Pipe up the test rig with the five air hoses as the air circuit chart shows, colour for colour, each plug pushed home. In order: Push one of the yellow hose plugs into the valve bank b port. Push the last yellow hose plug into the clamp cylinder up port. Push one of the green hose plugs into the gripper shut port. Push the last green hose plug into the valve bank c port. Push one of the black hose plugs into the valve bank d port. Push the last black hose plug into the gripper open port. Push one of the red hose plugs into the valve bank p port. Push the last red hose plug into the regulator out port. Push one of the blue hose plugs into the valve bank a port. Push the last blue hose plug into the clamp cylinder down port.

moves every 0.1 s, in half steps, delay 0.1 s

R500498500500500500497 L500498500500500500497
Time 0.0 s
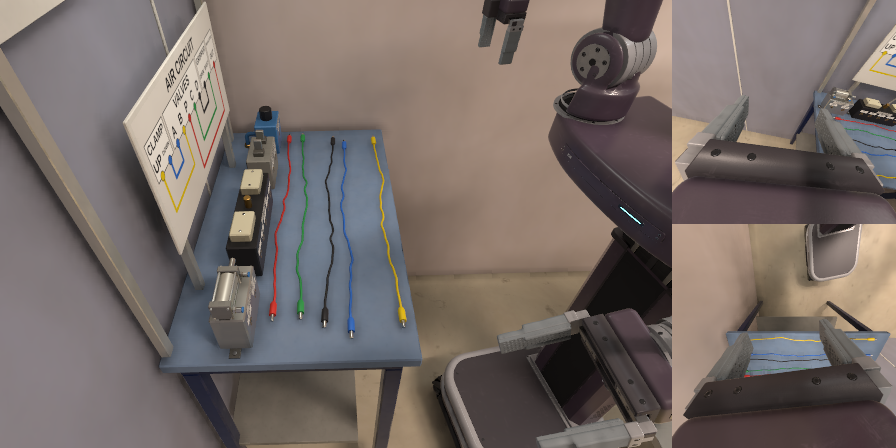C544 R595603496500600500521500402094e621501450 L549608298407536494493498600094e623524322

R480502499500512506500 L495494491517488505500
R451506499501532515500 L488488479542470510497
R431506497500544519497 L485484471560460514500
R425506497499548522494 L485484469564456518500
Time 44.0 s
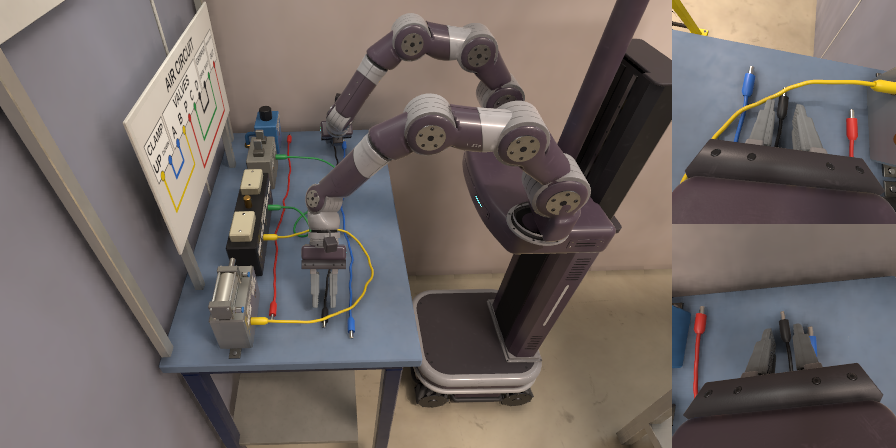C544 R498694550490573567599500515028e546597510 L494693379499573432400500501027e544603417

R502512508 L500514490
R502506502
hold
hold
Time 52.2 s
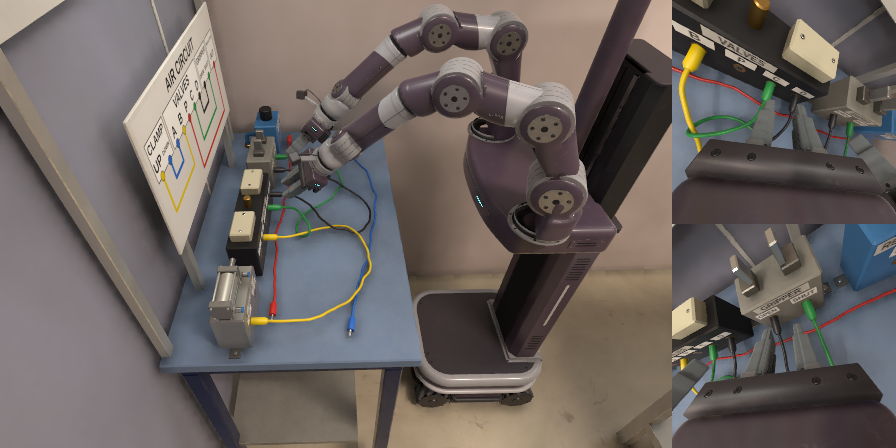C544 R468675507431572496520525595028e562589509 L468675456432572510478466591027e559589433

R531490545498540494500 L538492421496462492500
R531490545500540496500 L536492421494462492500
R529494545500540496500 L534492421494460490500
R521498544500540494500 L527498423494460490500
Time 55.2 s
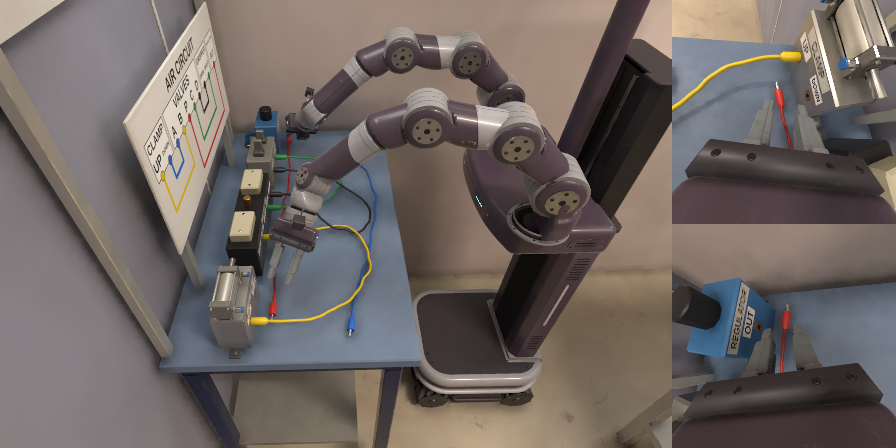C544 R464687549465569563593522528028e539607511 L468686389467570437406483531030e542604420

R485532532 L487538468
R492524524 L490528476
R496516514 L494518484
R498510506 L498512490
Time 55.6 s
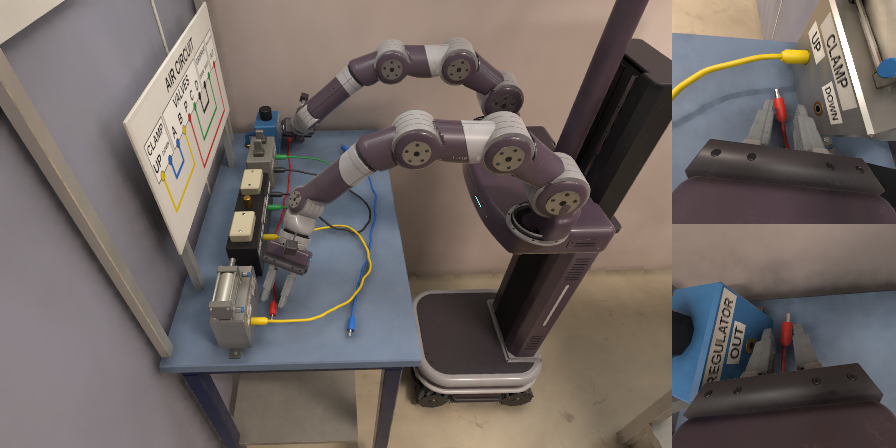C544 R460694555465569563594522528028e537614514 L464694383467570437406483531030e539611417

R500504502 L500504496
hold
hold
R502500500500500500473 L502500498500498500470
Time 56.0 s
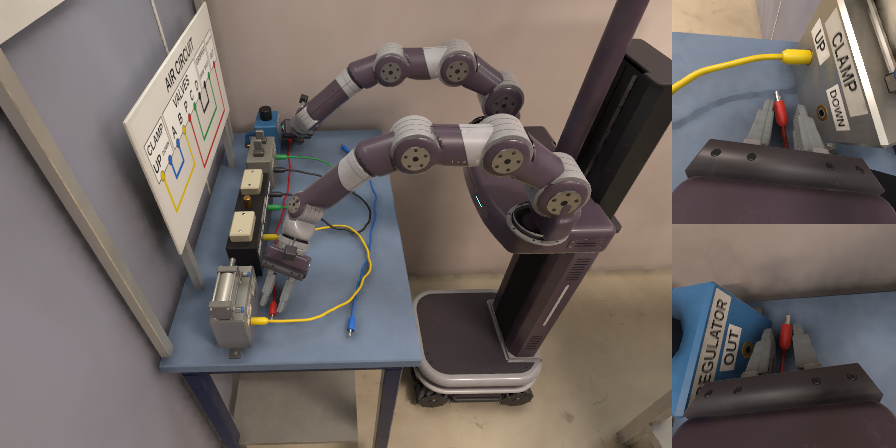C544 R460695555465569563593522528028e537614514 L464695382466570437407483531030e538611417

hold
hold
L502502500
hold
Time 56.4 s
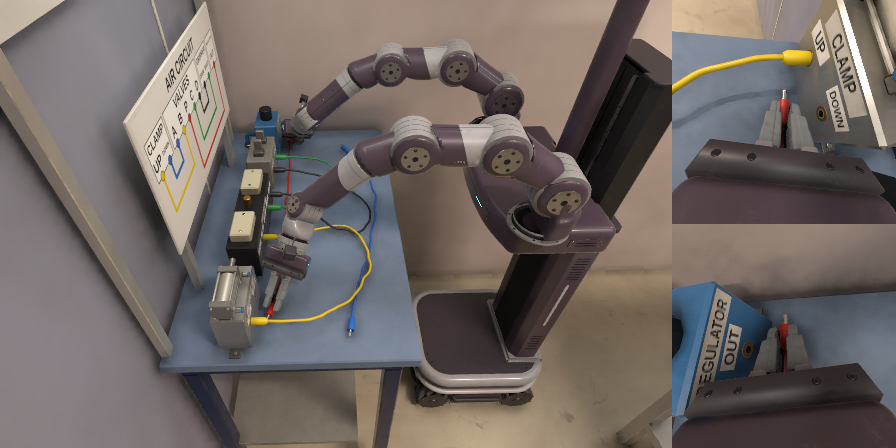C544 R460695555465569563593522528014e537614514 L464695382467570437406483530013e538612417

hold
R518470496502494498500 L516474504498506500500
R534440493504490496500 L528446511498510498500
R540430493506484494500 L536434521500514498500
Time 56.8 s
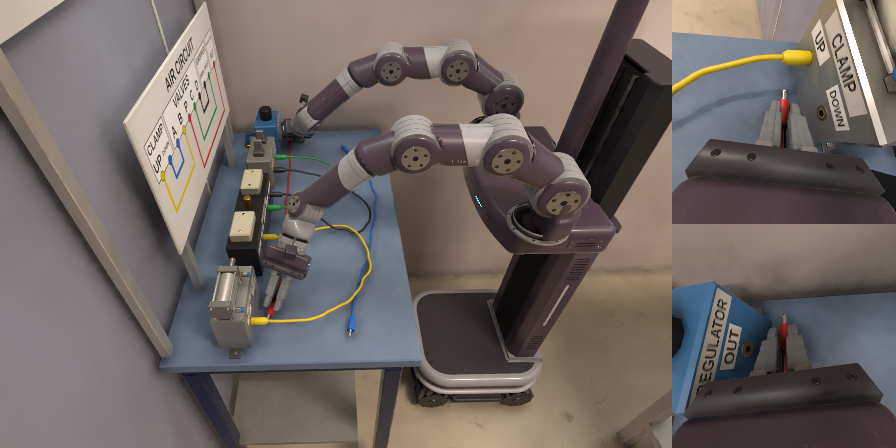C544 R462691555463569563593521531014e540607514 L465692383465570437407483533013e541605418

R538446495506478490500 L535446529502520498500
R532462495506472488500 L529458539502526496500
R528472495508468486500 L525470546502528494500
R528474495508466484500 L525476552502532494500
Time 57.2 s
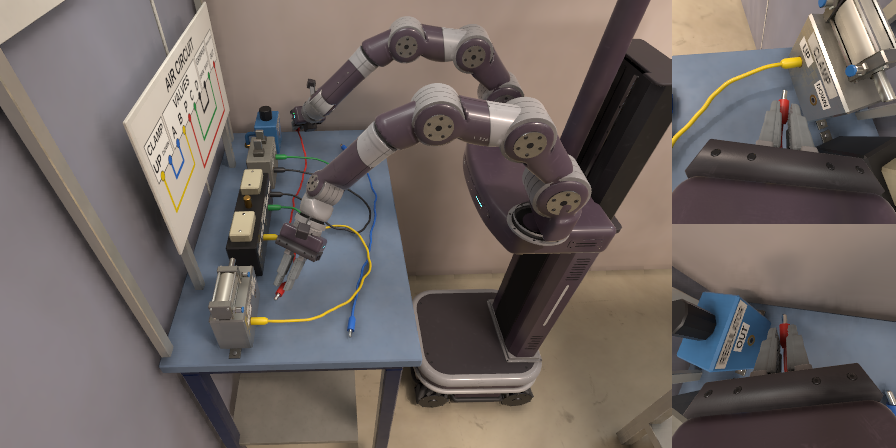C544 R469681553457569559587513548014e548595514 L472682390457571444413485547013e550593419

R532474495508468486500 L527476553502532494500
R534474495508468486500 L527476555502532494500
R534476495508468486500 L527476557504532494500
R528480495508468486500 L523480556504532494500
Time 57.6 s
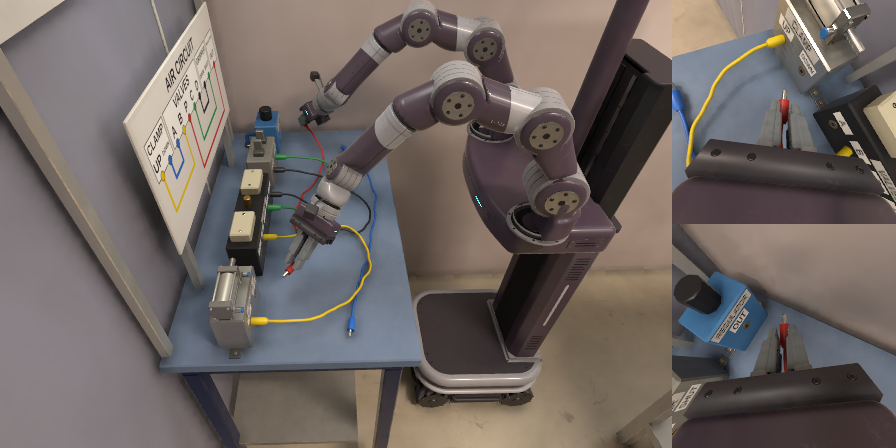C544 R475676552451570552573501568014e555587516 L477677401448573456426487566013e558584421

R524486494508468486500 L519484558504534494500
R516490494508468486500 L515488556502534496500
R510494494508466486500 L511490556502532496500
R504498494510466488500 L503494554502532498500
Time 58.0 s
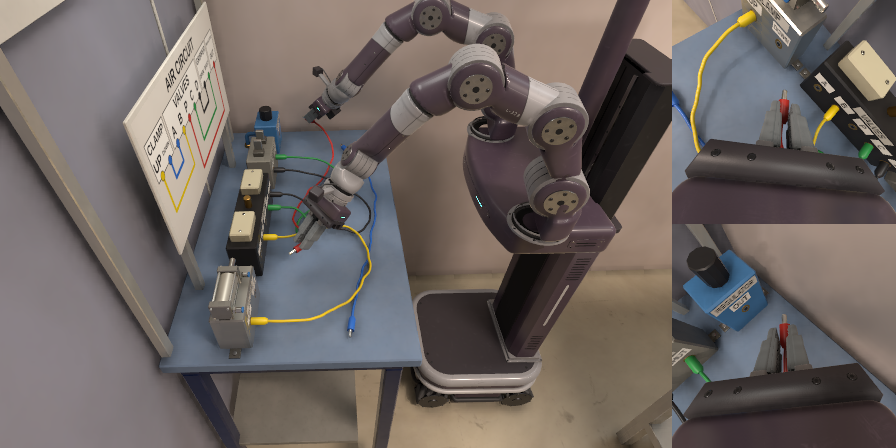C544 R480674551446572544554489584014e560582518 L481674413442576471444489582013e563580423

R500502494512466492500 L499498552500532500500
R496504494512468496500 L493502550498532504500
R492506496512466496500 L489504550498534504500
R488508494512466496500 L485508550498532504500
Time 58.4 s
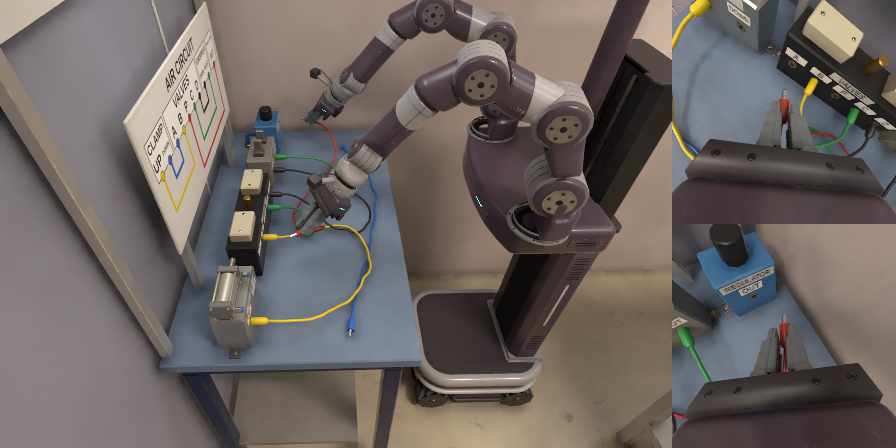C544 R479674550441572536531479593014e562584519 L480674425436576484464489593013e564581424

R484512494512466496500 L481512552498532506500
R482516494512466496500 L477516554498532506500
R482518494514466496500 L477516554498532504500
R480518494512470496500 L473518545498530504500
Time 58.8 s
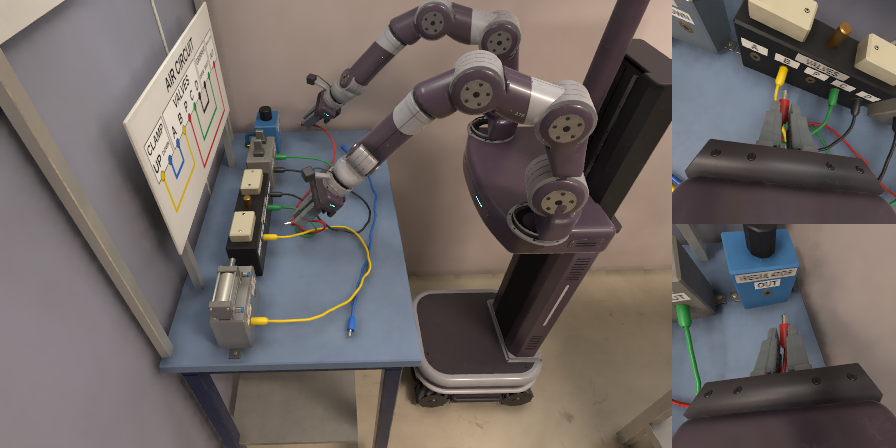C544 R475678549435572526505470595014e562591521 L475678436432574498488491599013e563587426

R478520494510474496500 L471522533500524504500
R472528493508480496500 L470528517500518502500
R470530495504486498500 L472526505500512502500
R480518498502492498500 L482516500
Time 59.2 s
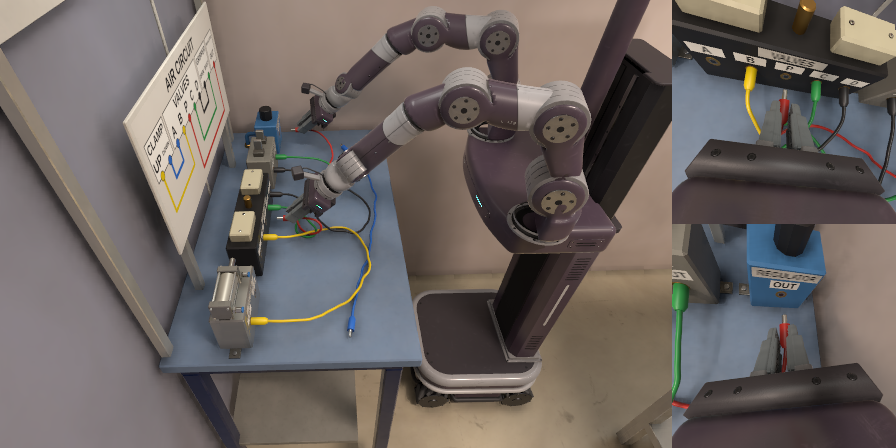C544 R469684548434572520488464592014e559599523 L469683442432573509504492600013e559596426

R494502498
hold
L504498498500500500500
L502500498
